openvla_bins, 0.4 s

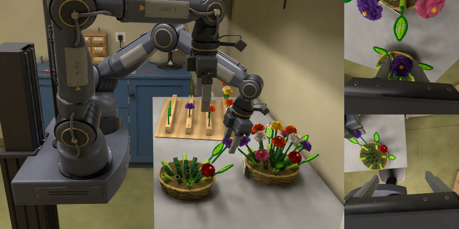R 79 -41 921, -2 93 38, 5 38 -92, 110. L 193 105 1203, -24 86 45, 26 51 -82, 47. Base. Camera 1512, 2 -93 -38

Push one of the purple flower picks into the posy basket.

128 128 128 128 128 128 255 117 140 133 128 128 128 86 128 128 128
